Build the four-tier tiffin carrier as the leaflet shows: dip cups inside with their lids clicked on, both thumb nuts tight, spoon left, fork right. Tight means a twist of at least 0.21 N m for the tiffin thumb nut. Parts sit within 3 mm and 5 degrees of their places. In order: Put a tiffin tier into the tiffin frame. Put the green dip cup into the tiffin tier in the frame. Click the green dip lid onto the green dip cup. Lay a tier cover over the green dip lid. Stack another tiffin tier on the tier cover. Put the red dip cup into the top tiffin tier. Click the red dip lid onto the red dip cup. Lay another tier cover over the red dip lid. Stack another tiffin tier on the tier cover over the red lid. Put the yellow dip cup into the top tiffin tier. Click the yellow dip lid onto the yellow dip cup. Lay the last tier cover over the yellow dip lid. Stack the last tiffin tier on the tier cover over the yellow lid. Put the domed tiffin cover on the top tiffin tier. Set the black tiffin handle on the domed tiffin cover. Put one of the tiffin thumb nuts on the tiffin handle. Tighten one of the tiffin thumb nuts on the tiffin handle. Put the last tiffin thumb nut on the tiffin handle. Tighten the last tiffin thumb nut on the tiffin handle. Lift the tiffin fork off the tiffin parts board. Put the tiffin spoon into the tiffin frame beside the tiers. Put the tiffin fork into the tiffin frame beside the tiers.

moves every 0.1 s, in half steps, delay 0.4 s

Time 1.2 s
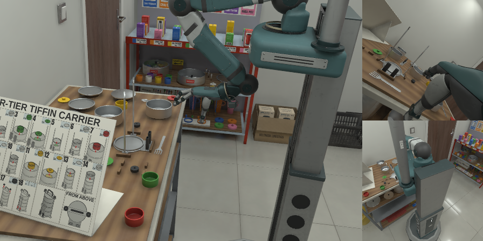C527 R512649570454588507414453522096t515488623i521606624m504606625e500553577

hold
R490486492497498497500
R474466476489494494500
R453442459482490490500
R436424443476490487500
R428420437475490484500
R447444452483494486500
R476476478
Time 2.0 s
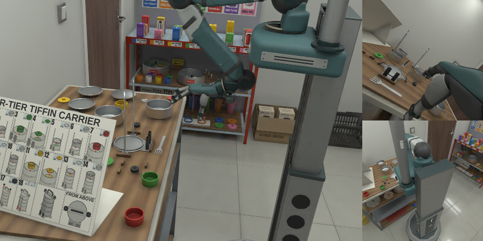C527 R507643565457590499412459522096t515488623i521606624m504606625e498540571

hold
hold
hold
hold
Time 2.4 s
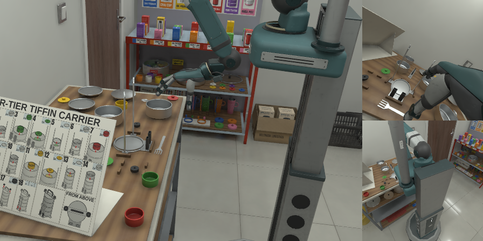C527 R497632556466593486408469522096t515488623i521606624m504606625e500515562

hold
R473498492494500499500
R446494484491502496500
R426478472486502489500
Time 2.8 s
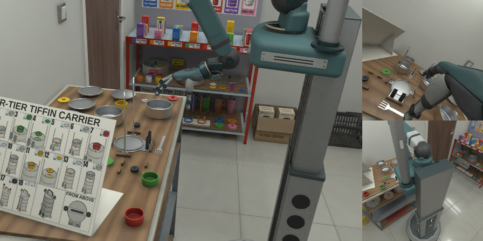C527 R496632556466593486407469522096t515488623i521606624m504606625e501514562

R418462462483502486500
R416450453481504484500
R421444450482506480500
R423442447482506478500
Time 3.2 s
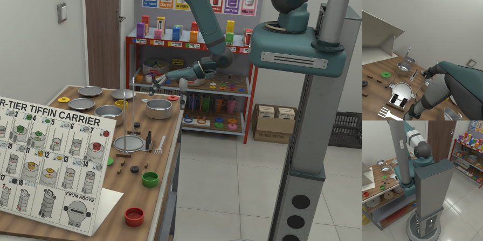C527 R489631553468593482407472524096t515488623i521606624m504606625e502510560

R428442444483508476500
R431442442483510476500
R431442438485510474500
R434442435485510472500
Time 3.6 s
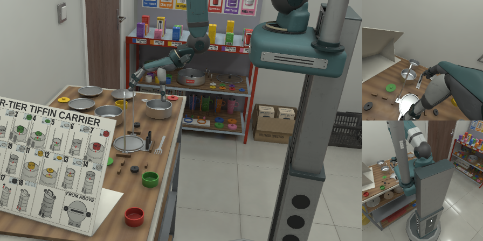C527 R471619541481593469405490530096t515488623i521606624m504606625e515487553

R437442431488512471500
R439446430490512471500
R440448428492512472500
R440448428494512472500
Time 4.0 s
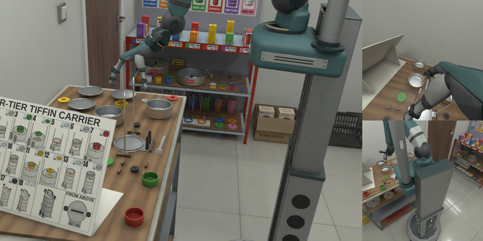C527 R459609530493591460407509536096t515488623i521606624m504606625e522479550

R443448424496514472500
R443450424496514472500
R443452422497514475500
R441452422499514475500
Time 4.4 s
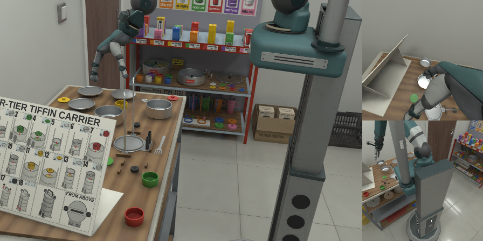C527 R447598515508588453415530543096t515488623i521606624m504606625e525477546

R443454424501514478500
R453462435502512482500
R464470449501510488500
R480482471
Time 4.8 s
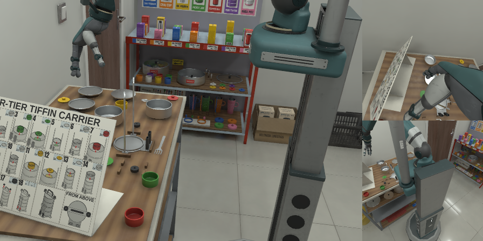C527 R435587499519584450427546550096t515488623i521606624m504606625e521483539

R492492490500502498500
hold
hold
hold
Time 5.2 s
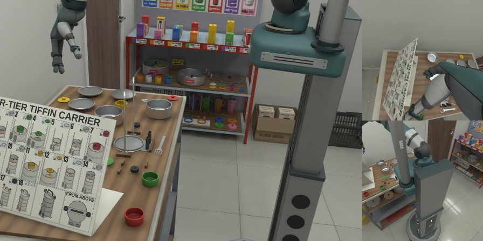C527 R426580487525582449438554556096t515488623i521606624m504606625e513498532

hold
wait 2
Rt500497499i500504498m500502499
Rt500489495i500513494m500508496
Rt500482490i500519488m500515491
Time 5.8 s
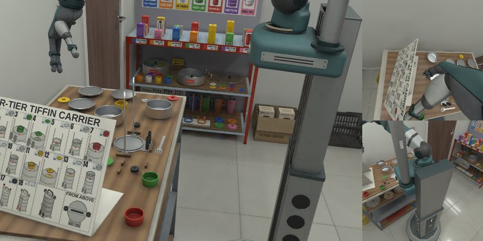C527 R426579487526582449438554556096t515488623i521606624m504606625e513498532

Rt500481487i500520486m500516489
Rt503485488i500513489m500516488
Rt500492492i500508492m500511491
hold
hold
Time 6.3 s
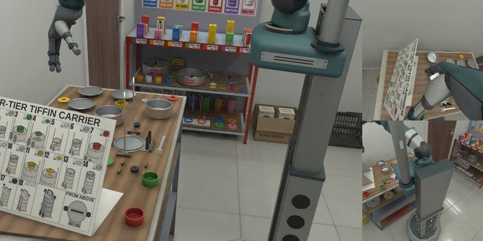C527 R426579487526582449438554556096t515475617i521619617m504617620e513498532

R513514527499498504500t499503503i500494505m500494505
R525532554498496508500t500504505i500494505m500494505
R534542579499494512500t500505504m500494504
R540548592499494514500t500504503i500496503m500497502
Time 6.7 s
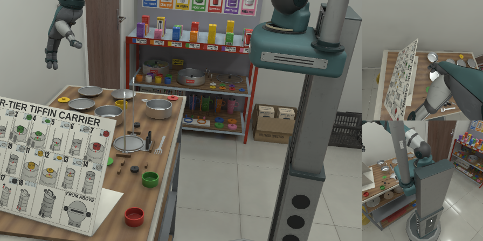C527 R426579487526582449438554556096t515464607i521630607m504630609e513498532

R543554597501494515500t500503502i500499501m500499501
R543556597503494513500t500507504i500494503m500497501
R541554597503496513500t500502501i500499500m500499500
R543554597503498513500t500505503i500494503m500497502
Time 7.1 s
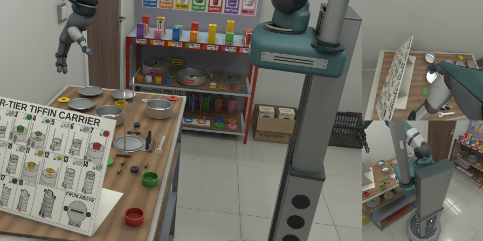C527 R432588501521584450432549554096t515469611i521624612m504624614e517488538

R543554597506498511500t500497499i500502500m500501501
R543554597506498511500t500501500i500500501m500499500
R543554597506500511500t500497498i500503498m500501499
R543554597508500512500i500501499
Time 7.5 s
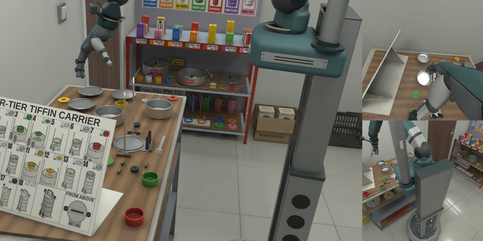C527 R440599520514586452425541552096t515473614i521620614m504622615e520482546

R544556599508500512500m500501500
R543554597508502510500
R543556597508504510500
R543556597510504510500
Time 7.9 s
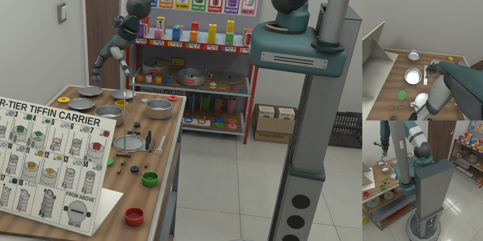C527 R449611539507589456422532553096t515472614i521621614m504622615e519482554

R545556598510504510500
R545556598512504509500
R545556596512506509500
R545556596512506509500
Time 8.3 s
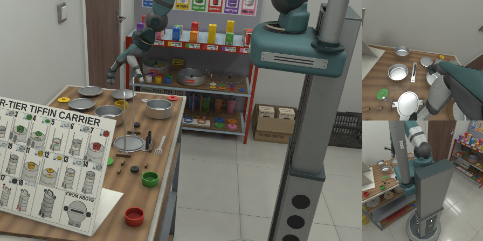C527 R456621557500592460421524556096t515471613i521622614m504622615e517485561

R545556596515506507500
R545558596515506507500
R545558596517508508500
R545558596517508508500
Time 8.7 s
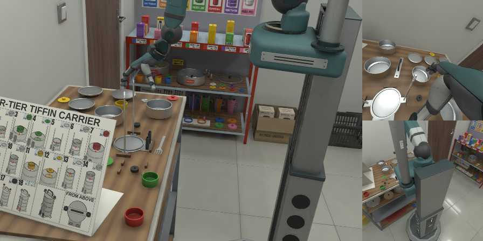C527 R466634578492595470422513561096t515471613i521622614m504622615e511495576

R545558596517508506500
R544556591518508504500
R538548580518506504500
R529538564514504503500
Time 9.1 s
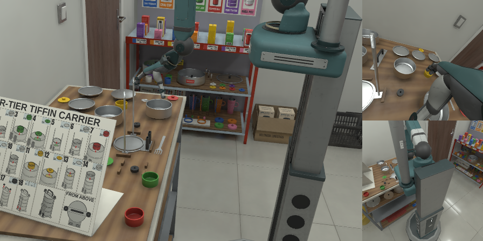C527 R473644595486597479424503565096t515471613i521622614m504622615e510503586

R518522539508504502500
R509508516504502501500
hold
hold
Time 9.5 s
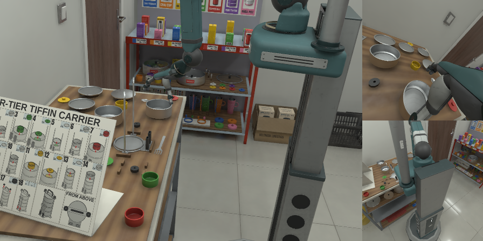C527 R481655612482598491427493568096t515471613i521622614m504622615e511517600

hold
hold
hold
hold
